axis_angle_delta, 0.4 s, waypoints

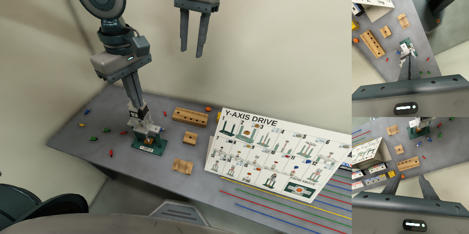R 624 31 1187, -1 0 -100, 57 82 0, 60. L 407 176 1108, 0 0 -100, -88 47 0, 3. Base. Head 9 50. Camera 131 12 1397, 63 10 -77, 15 -99 0

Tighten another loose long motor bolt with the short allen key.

right position: 0.0 0.1 0.0
left position: 0.1 0.0 -0.7; rotation: -0.01 0.02 1.00 4.9; gripper: 0.0
base: 0.0 0.0 0.0
head: 0.0 -0.1
